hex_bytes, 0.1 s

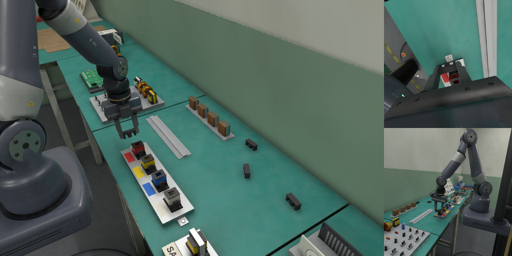R -231 545 764, 3 100 -1, 88 -2 47, 41. Base. Camera 618, -3 58 82, 100 5 0

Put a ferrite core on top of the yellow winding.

7AD8247D47F77E58FDB66800800800
